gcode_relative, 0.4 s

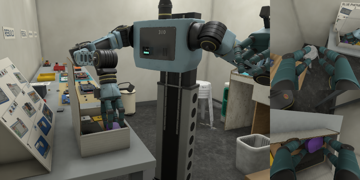R 472 80 882, 17 32 -93, 43 83 36, 44, tips 19 -30 131, 19 30 131, -19 30 131, -19 -31 131. L 327 428 1095, 79 -22 -57, -27 -96 0, 20, tips 19 18 131, 19 -18 131, -19 -18 131, -19 18 131. Base. Camera 908 544 1166, -74 -62 -26, -65 76 0

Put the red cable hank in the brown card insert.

T1 G91 G1 X3.7 Y7.5 Z0.3 A2.6 B-1.4 C-0.1 S43.9
T1 M100 (thumb) -1.0 -0.5 -0.3
T1 M100 (index) 0.0 1.6 -0.2
T1 M100 (middle) 0.0 2.2 0.1
T1 M100 (ring) 0.0 -1.5 0.5
T2 G91 G1 X0.0 Y0.0 Z0.0 A0.0 B0.0 C0.0 S19.5
